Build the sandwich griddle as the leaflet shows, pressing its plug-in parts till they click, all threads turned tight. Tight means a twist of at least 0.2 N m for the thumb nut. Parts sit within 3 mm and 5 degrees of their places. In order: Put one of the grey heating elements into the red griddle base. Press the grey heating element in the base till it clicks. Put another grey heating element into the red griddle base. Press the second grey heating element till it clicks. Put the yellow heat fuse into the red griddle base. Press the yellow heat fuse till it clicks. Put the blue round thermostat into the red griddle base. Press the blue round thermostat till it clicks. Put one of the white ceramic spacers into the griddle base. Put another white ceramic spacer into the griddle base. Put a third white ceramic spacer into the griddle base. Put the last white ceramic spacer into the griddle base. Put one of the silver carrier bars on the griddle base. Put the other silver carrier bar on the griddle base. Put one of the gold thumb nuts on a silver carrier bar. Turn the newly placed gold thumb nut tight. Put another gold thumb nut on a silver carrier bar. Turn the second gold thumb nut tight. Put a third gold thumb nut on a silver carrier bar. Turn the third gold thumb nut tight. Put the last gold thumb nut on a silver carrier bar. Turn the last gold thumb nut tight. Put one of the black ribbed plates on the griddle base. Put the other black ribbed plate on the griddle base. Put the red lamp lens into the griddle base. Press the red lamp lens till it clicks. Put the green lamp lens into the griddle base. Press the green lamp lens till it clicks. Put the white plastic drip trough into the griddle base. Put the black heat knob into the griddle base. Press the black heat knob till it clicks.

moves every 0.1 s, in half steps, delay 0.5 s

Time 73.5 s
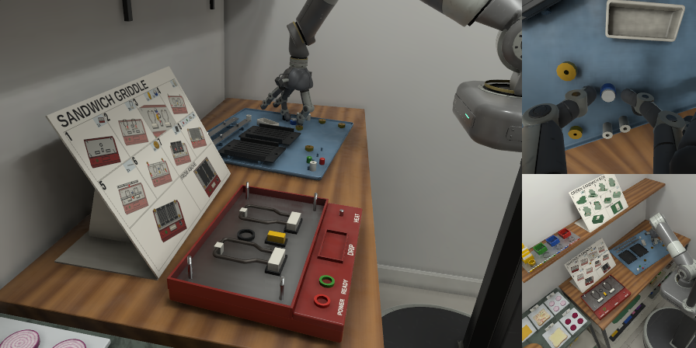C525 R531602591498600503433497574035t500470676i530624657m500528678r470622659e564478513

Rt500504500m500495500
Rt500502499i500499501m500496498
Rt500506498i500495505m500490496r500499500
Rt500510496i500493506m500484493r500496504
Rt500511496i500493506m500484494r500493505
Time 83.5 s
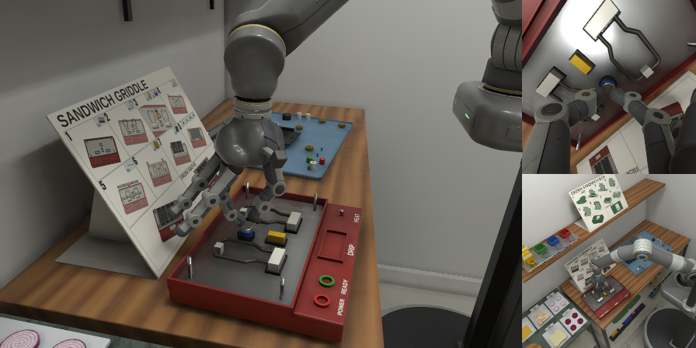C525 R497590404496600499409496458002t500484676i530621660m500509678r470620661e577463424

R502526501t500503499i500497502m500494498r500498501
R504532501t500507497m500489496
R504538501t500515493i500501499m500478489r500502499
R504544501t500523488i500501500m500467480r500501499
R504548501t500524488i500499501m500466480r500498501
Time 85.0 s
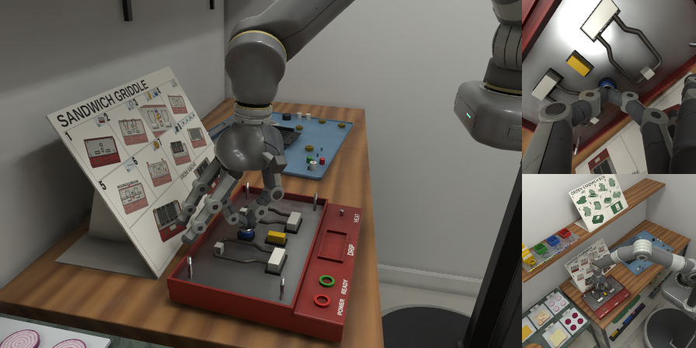C525 R497592404496600498409495458000t500489675i530608670m500506676r470602673e576465424

R506464510500498500500t500485501i500514489m500519501r500516489e514478508
R515456531500494500500t500486501r500511491e519464522
R522448556500488500500m500509501r500506495
R538462584500478500500
R548484606498468499500r500504496
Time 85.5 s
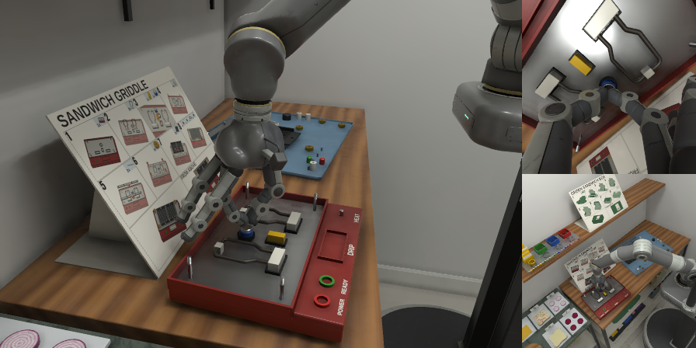C525 R497588404496600499409496458000t500487675i530614666m500508676r470613666e578462424

R551498613499464498500r500503497
R552500615501464498500
R552500615500464500500r500504497
R552500615500466500500e521470561
R550500615500466500500r500502498
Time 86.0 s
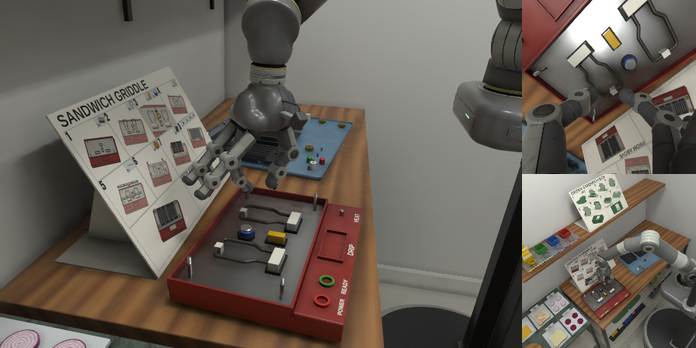C525 R505579422496600497418495443028t500473676i530625657m500525678r470623659e585449437

R551502613500464500500
R552500615500464500500
R552502615500464500500
R551506611500466500500
R547514605500468500500
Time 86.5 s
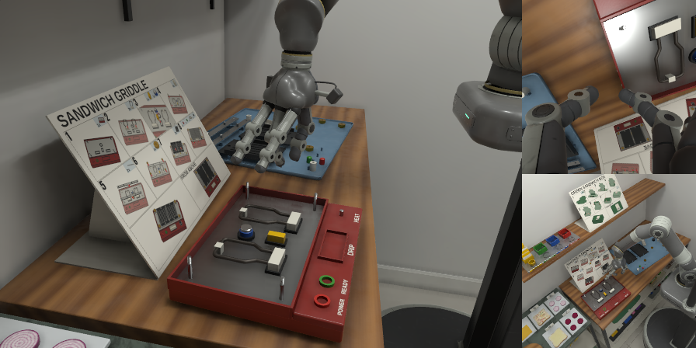C525 R521579456496600495445494417029t500473676i530625657m500525678r470625656e591439456

R538532584500476500500
R527548563501486498500e470518529
R516546535501494498500
R508534517
R506516508
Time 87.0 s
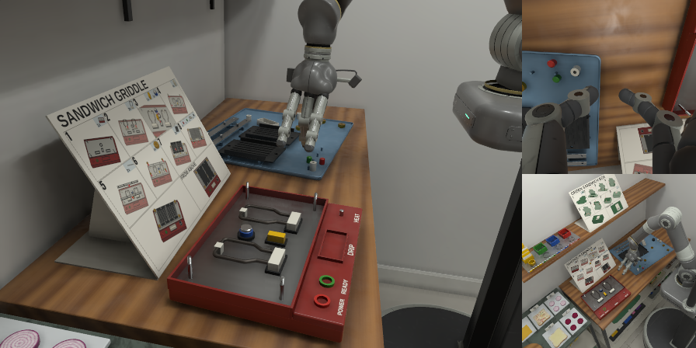C525 R533580484497600493472493404029t500473676i530625657m500525678r470625656e596435473

R501504502
hold
hold
R498512499
R499526498
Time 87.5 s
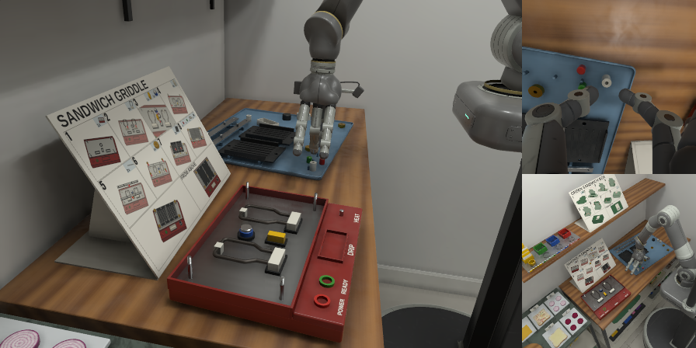C525 R538590494498600493478493403029t500473676i530625657m500525678r470625657e590439479

R497538497
R498542499
R500536500
R500528500
R500514500
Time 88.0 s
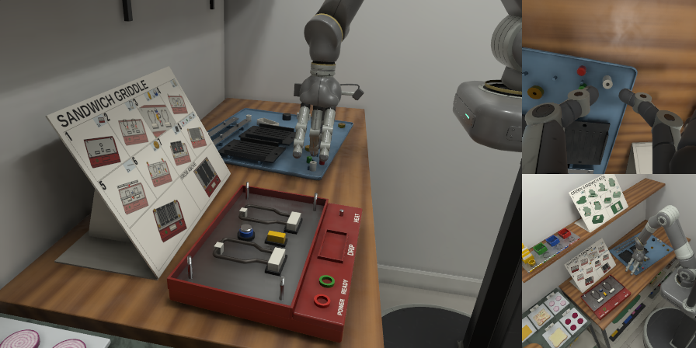C525 R537594493498600493478493403029t500473676i530625657m500525678r470625657e587440479

hold
hold
R500500500t500505500m500496500
Rm500495500
Rt500505500m500495500
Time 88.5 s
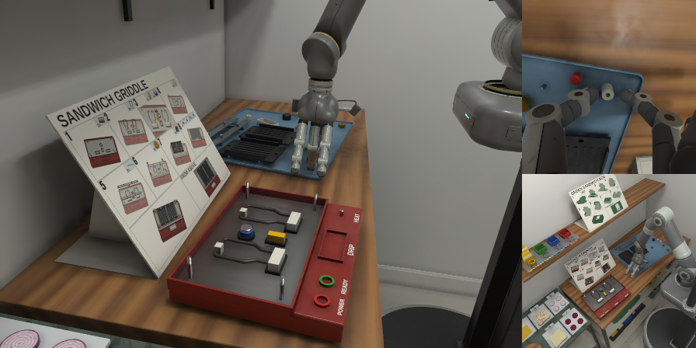C525 R537601493498600493478493403029t500473676i530625657m500525678r470625657e581445482

Rt500505500m500495500
Rt500505500m500495500
Rt500505500m500495500
Rt500501500m500499500
Rt500504498i500497502m500493497r500497502
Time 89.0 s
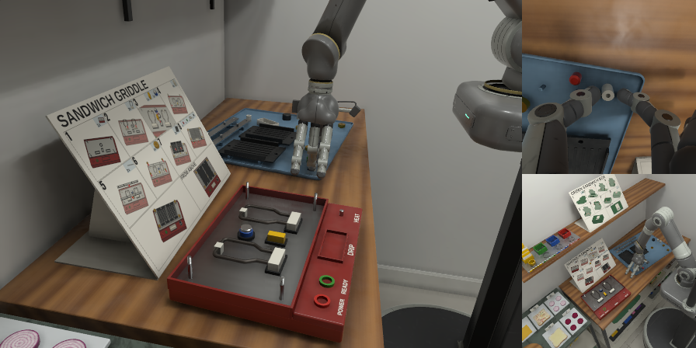C525 R537601493498600493478493403020t500477676i530625657m500520678r470625657e581445482

Rt500509496i500493506m500486494r500493506
Rt500511495i500493506m500482492r500493506
Ri500492506m500483493r500492506
Rt500511496i500492506r500492506
Ri500492506r500492506
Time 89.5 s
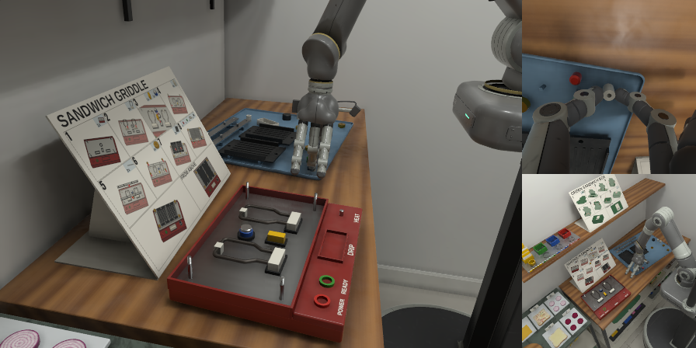C525 R537601493498600493478493403013t500481676i530623658m500517678r470623658e581445482

Ri500492505r500492505
Ri500492505r500492505
R500498500i500492505r500492505
R500486500i500492505r500492505
R501472498i500492504r500492504
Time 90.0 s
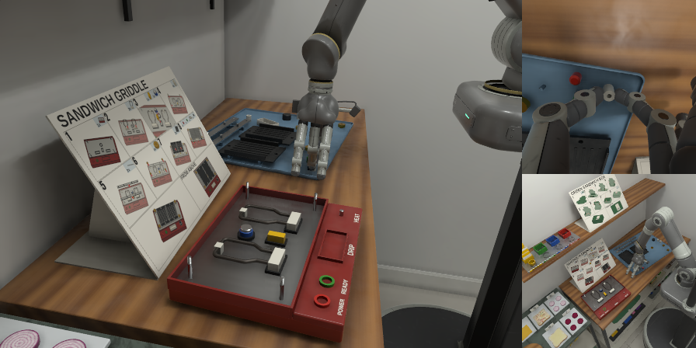C525 R537601493498600493478493403011t500482675i530611668m500516677r470611668e581445482

R496452491500502500500
R490436477
R477424455501504498500i500497501r500497501
R464422433501506498500
R453442411500510500500e521486445
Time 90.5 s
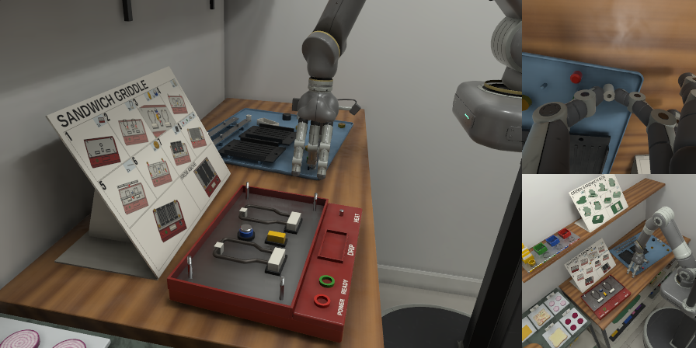C525 R537598493498600493478493403011t500482675i530600674m500516677r470600674e584443481

R449468397500516500500
R444488390501518498500
R442498390500518500500
R442500390500518500500
R444500390500518500500
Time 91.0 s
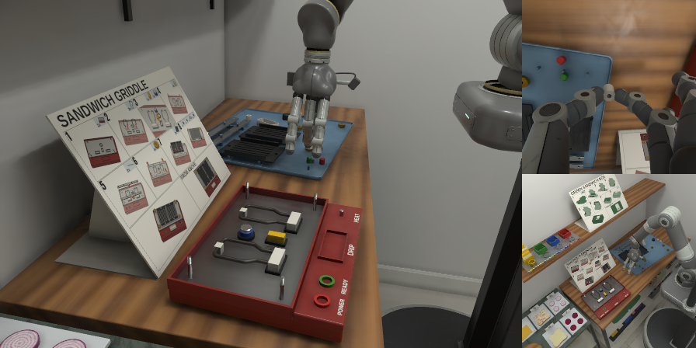C525 R528579476497600493471493405011t500482675i530595676m500516677r470595676e594436470

R445500388499518502500
R444500390499518502500e475532438
R444500390498518501500e475538438
R442500390498518501500
R444500390499518502500
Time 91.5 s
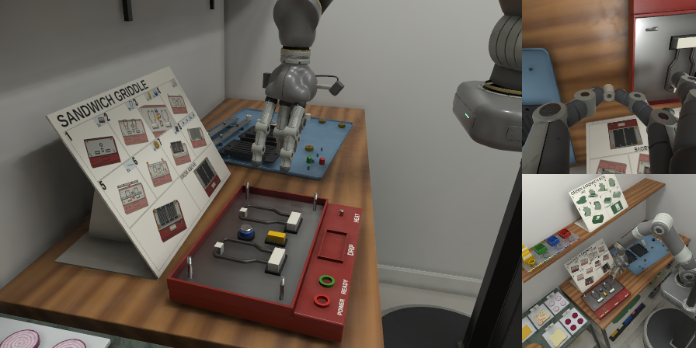C525 R512578445498600495454494411011t500482675i530595676m500516677r470595676e587441455

R444500390499518502500
R444500390499518502500
R442500391499518502500
R442500391497518503500
R446502392497516503500e473578445
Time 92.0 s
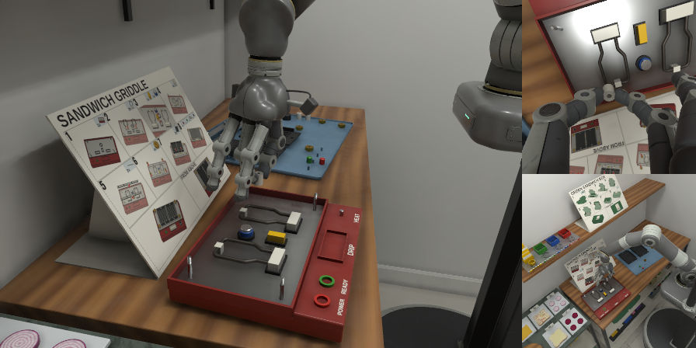C525 R497578414496600496439494421011t500482675i530595676m500516677r470595676e580452438

R453508405498514501500
R460516423499512502500
R471522453
R485522479498502501500
R495512497
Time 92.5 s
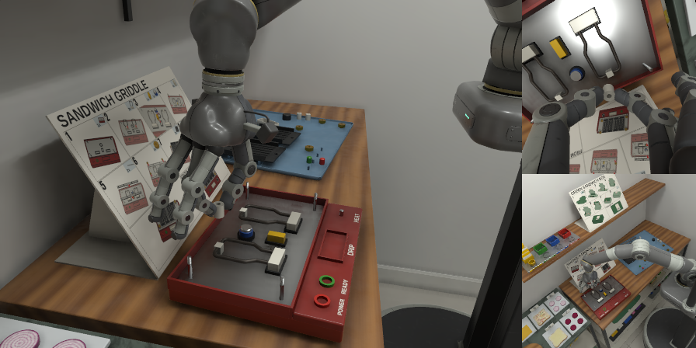C525 R483578387495600496428494431011t500482675i530595676m500516677r470595676e572471422

R498502501
hold
R499500502499500502500
R499500502
hold
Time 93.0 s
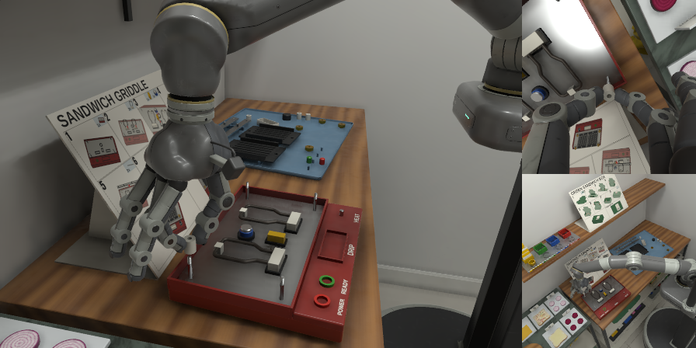C525 R477583375495600496424493436011t500482675i530595676m500516677r470595676e567486417

hold
R500506500
R501512498
R501518498
R500522500
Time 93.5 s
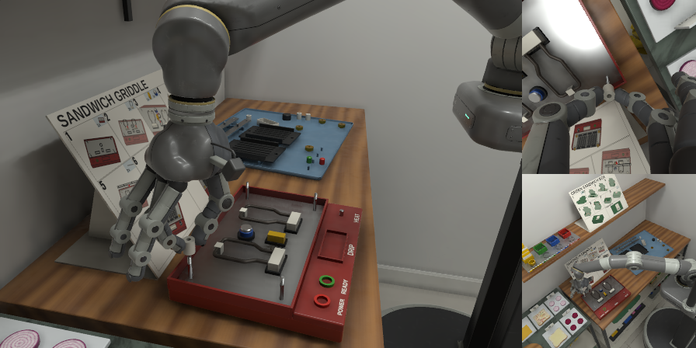C525 R477583375494600496424493436011t500482675i530595676m500516677r470595676e567485417

R500526500
R500526500
R500522500
R500518500
hold
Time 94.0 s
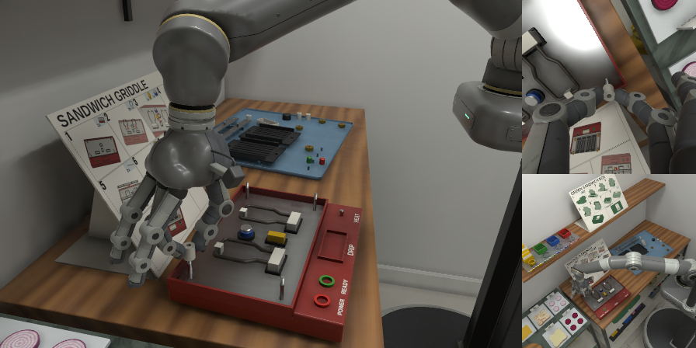C525 R477587375494600496424493436011t500482675i530595676m500516677r470595676e567487417

hold
hold
Rt500508497m500487495
Rt500503499m500495498
Rt500499500m500501500
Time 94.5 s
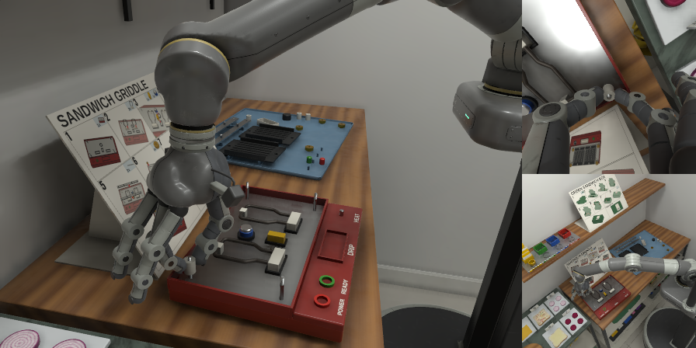C525 R477592375494600496424493436011t500482675i530595676m500516677r470595676e566490416

Rt500498500m500502500
Rt500497500m500503500
Rt500497500
Rm500502500
Rt500498500i500514493m500502500r500514493
Ri500520489r500520489
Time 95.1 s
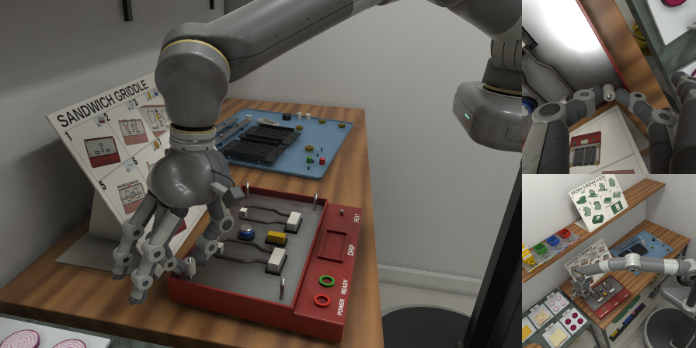C525 R477592375494600496424493436015t500480676i530595676m500519678r470595676e566490416

R499490502i500522486r500522486
R499476502t500499500i500515489r500515489
R500458500i500510492r500510492
R502446501i500506495r500506495
R502452501i500504497r500504497
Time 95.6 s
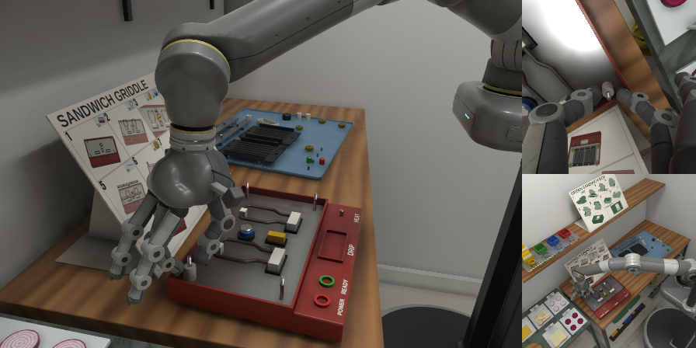C525 R477592375494600496424493436021t500477676i530606670m500521678r470607670e566490416

R500468500
R500486500i500501499r500501499
hold
hold
Ri500503497r500503497
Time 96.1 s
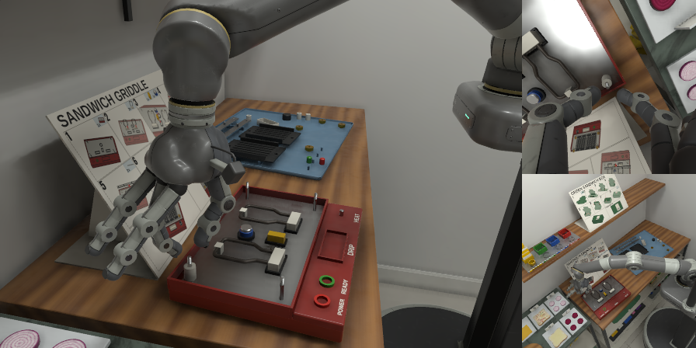C525 R477582375494600495424492436022t500476676i530624658m500522678r470624658e567484417

R499500504t500497500m500503500
R503500513
R509498529t500497500m500503500
R518498557501504498500
R524498581501506498500
R529498601500506500500e525430531
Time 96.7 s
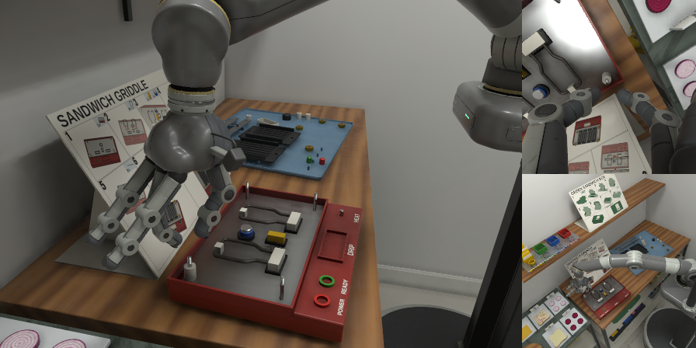C525 R477580375494600496424493436022t500476676i530622660m500522678r470622660e568484417

R536498613500506500500e527430538
R537498619500508500500e523436545
R536498621501508498500
R537498619501506498500
R537500619502506499500
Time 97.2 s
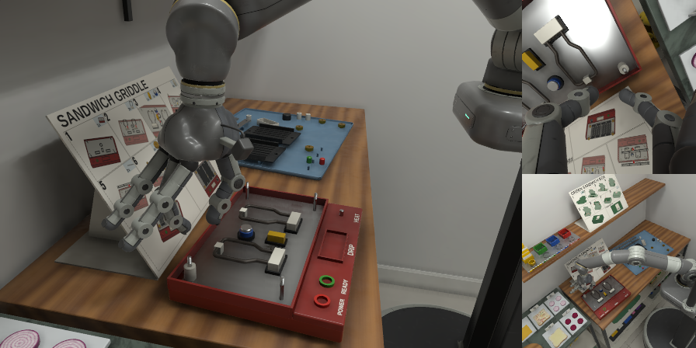C525 R482580392494600496422493438029t500473676i530622659m500525678r470622659e572470423

R537498619502508499500
R535498619501508498500
R535498619501508498500e513472545
R537500619501508498500
R535500619501508498500
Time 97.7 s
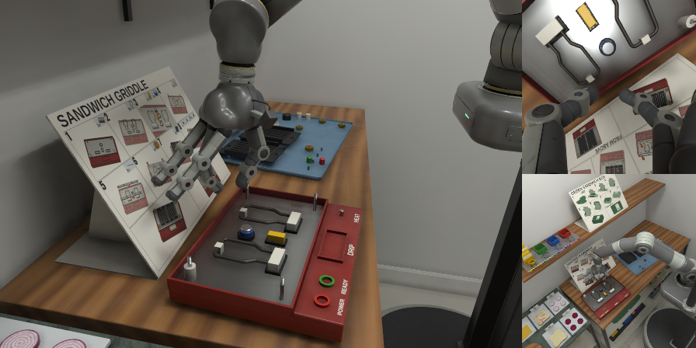C525 R491580422493600496418492443029t500473676i530622659m500525678r470622659e577455438

R530498622502508499500
R527498623502510499500
R524500620500512500500
R520500621500514500500e495498544
R515498624501516498500
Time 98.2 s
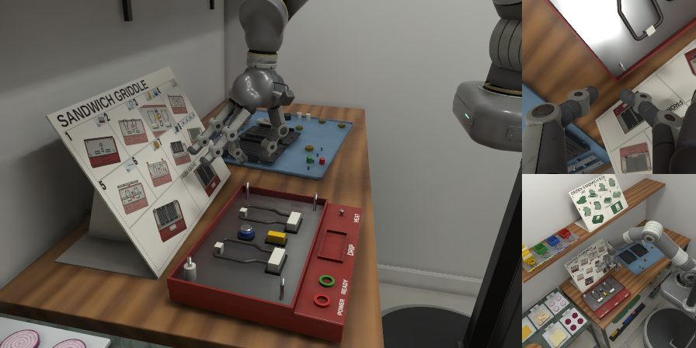C525 R501579455494600496414493449029t500473676i530622659m500525678r470622659e581446452

R508500624501518498500
R502500625502518501500
R500500626502520501500
R496498625500522500500
R488500623500526500500e469532546
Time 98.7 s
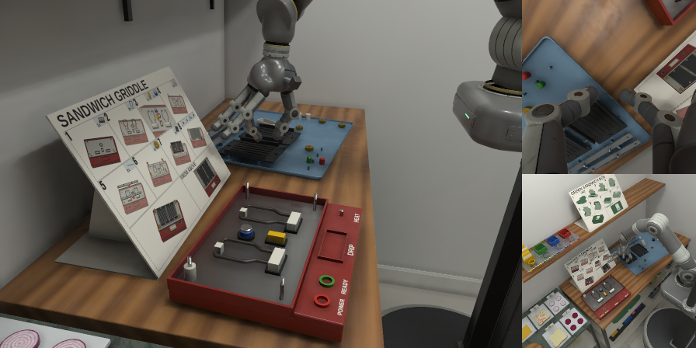C525 R507579489494600497409493459029t500473676i530622659m500525678r470622659e580445466

R482500622502526501500e465540545
R478500620502526501500e466544549
R476500622500528500500
R474504621500530500500
R472508623501530502500
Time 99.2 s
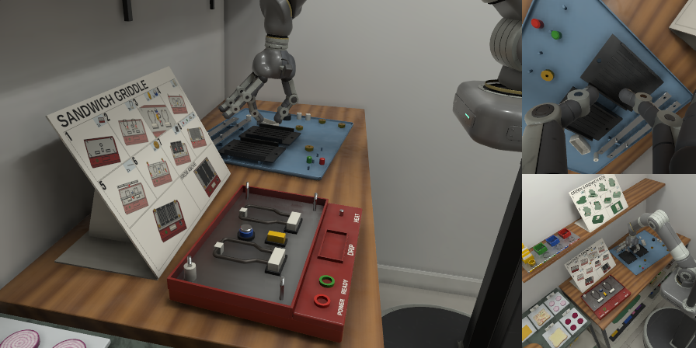C525 R507579524494600498403493478029t500473676i530622659m500525678r470622659e574451480

R470508620501530502500
R470506620501530502500
R473504611501528502500
R474500599501524502500
R477512585501518502500
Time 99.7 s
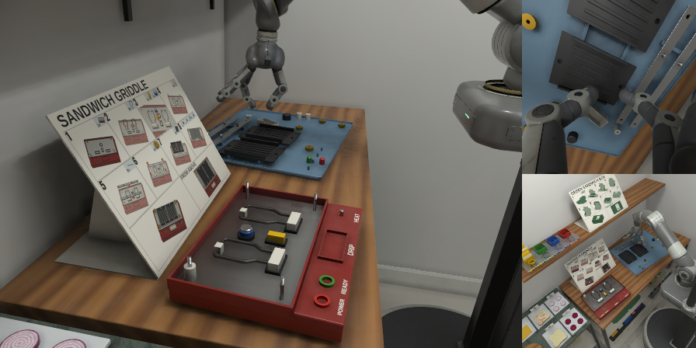C525 R501579557494600500400495505029t500473676i530622659m500525678r470622659e564466496

R482538570501514502500
R487548548501508502500
R493538527
R495520511
hold
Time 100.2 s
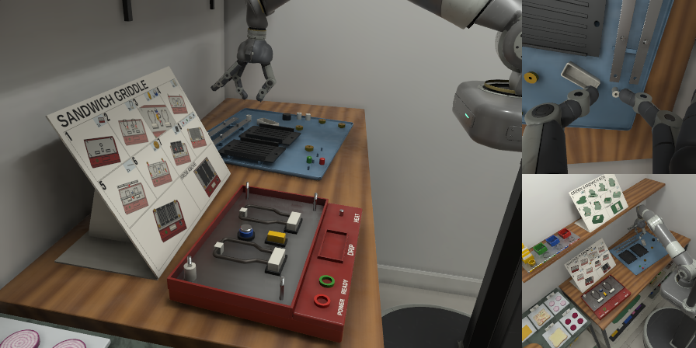C525 R493581589494600502405494531029t500473676i530622659m500525678r470622659e561490517

hold
R501500498
hold
hold
R500502500500496500500
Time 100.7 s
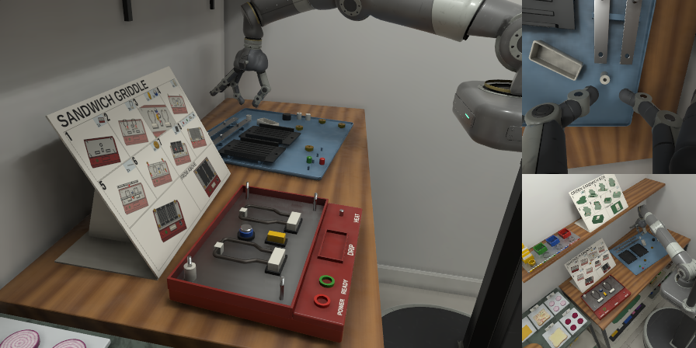C525 R491590597494600502406493534029t500473676i530622659m500525678r470622659e562503524

R501508498500492500500
R502520494500484500500
R503530490500476500500
R504534491500478500500
R503534497502488501500
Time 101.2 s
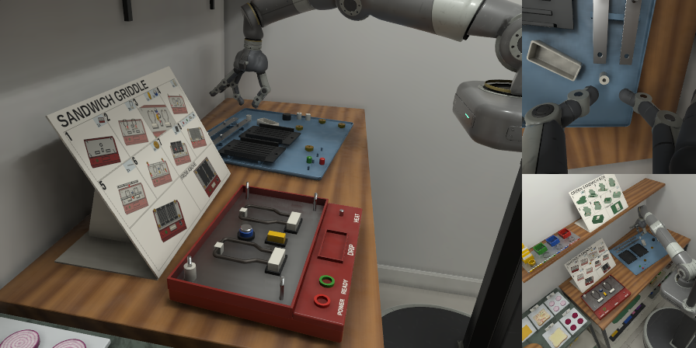C525 R491590597493600502406493534029t500473676i530622659m500525678r470622659e562502524

R501530498
R500524500
R500514500
hold
R500500500
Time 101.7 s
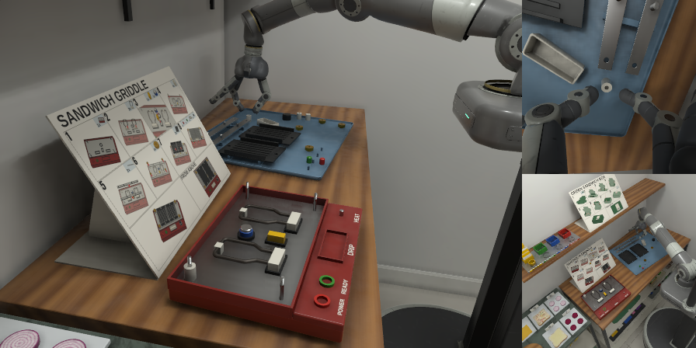C525 R492598595493600502402493518029t500473676i530622659m500525678r470622659e561503524

Rt500501500i500503497r500502498
Rt500505500m500496500
hold
Rt500505500i500503497m500496500r500503497
Rt500505500m500495500
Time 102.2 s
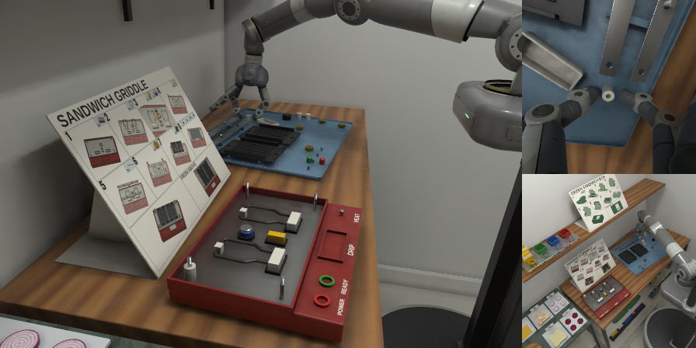C525 R491601595493600502402493518029t500473676i530622659m500525678r470622659e561505524

Rt500505500
Rt500505500m500495500
Rt500501500m500499500
Rt500504498i500502498m500493497r500502498
Rt500508496i500498501m500486494r500499501
Rt500511496i500495504m500483493r500495504
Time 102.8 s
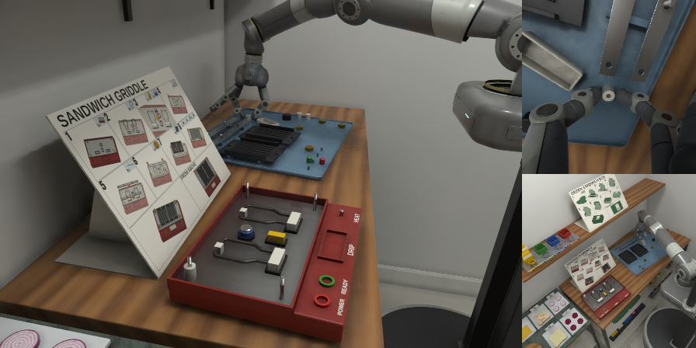C525 R491601595493600502402493518017t500479676i530621660m500519678r470621660e561505524

Rt500510496i500494505r500493506
Rt500510496i500495504m500484494r500492506
Ri500496503r500493505
hold
Ri500498501r500499501
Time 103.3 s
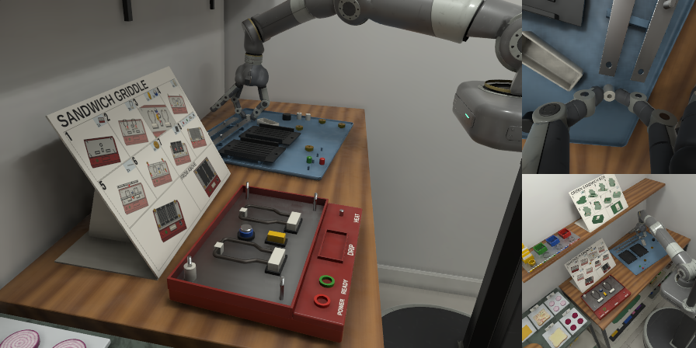C525 R491601595493600502402493518012t500482675i530615665m500517677r470618663e561505524

R500492500
R500480500
R500460492i500496502
R501442482498502499500i500495503e496458476
R501428463498506499500i500494503
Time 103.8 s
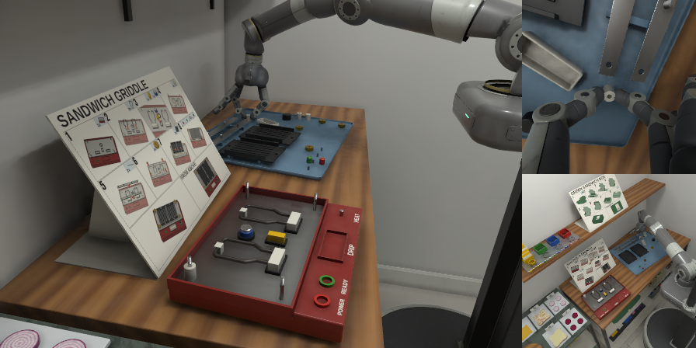C525 R491601595493600502402493518012t500482675i530609670m500517677r470607671e561505524

R504422439500510500500
R503436412500518500500i500496502
R504468391499530498500i500495502
R504496383499536496500
R503506381499536498500
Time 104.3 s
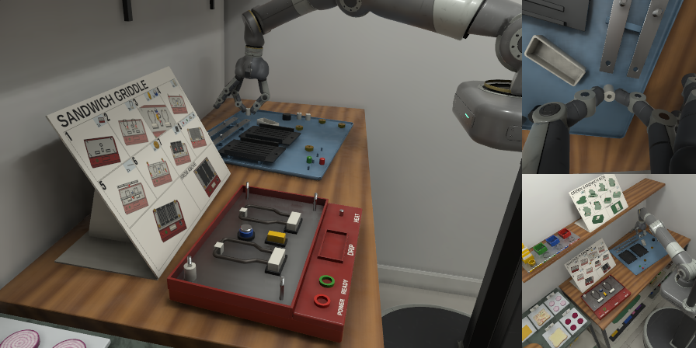C525 R492591592493600501402493519012t500482675i530604672m500517677r470608670e560495519

R503502379499532498500i500497501e495460401
R504498377499528498500
R502496376499526498500
R504492377501524498500
R503488379501524498500
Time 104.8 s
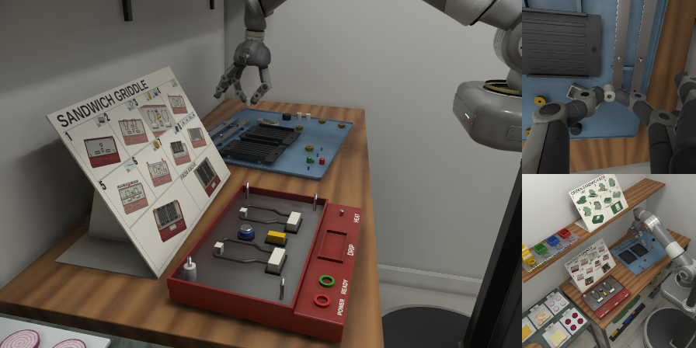C525 R492581566493600503410493542012t500482675i530597675m500517677r470608670e559473494

R502488376499524498500
R503490381499524498500e521486412
R503492379500526500500
R503496379500526500500
R501498378499524498500
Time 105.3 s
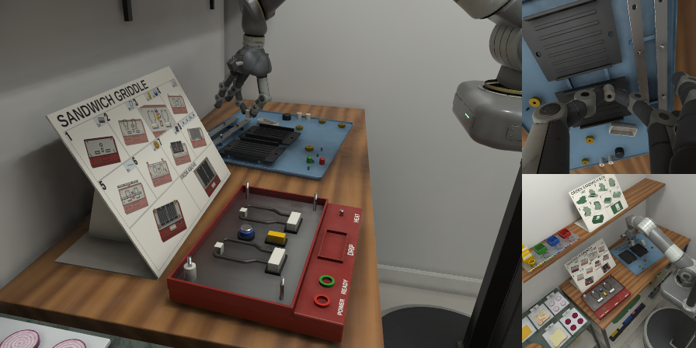C525 R494580532495600504424493565011t500482675i530594676m500517677r470608670e562463468

R501500378499524498500
R503502379500524500500e527506420
R503500379500524500500
R503500379500524500500
R503502381500526500500
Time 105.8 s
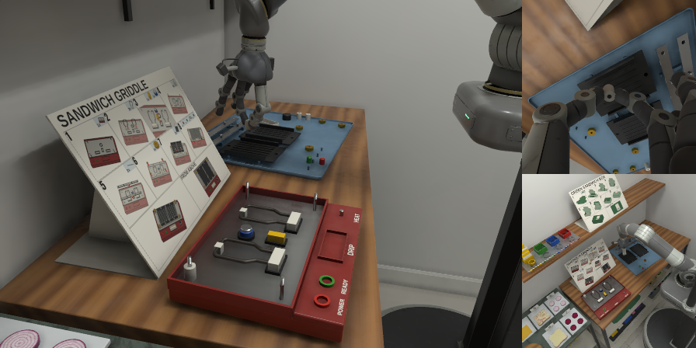C525 R494578495496600505444493583011t500482675i530594676m500517677r470608670e569460445

R503502379500526500500
R503506389500522500500
R502512407500516500500e520528447
R502520438500510500500
R500524467
